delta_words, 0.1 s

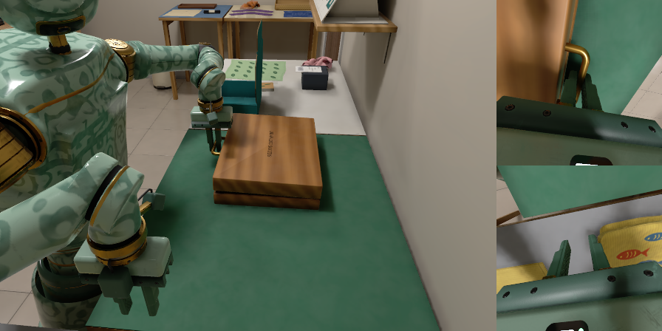R -166 450 300, 0 100 -2, 100 0 -7, 30. L -103 518 863, 2 100 -1, -100 3 9, 10. Base. Camera 1360, -1 56 83, 100 1 0

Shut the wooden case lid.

R right 0 L left 2 down 5 away 1 tipaway 1 cw 1 tipleft 1 close 2 B500500500
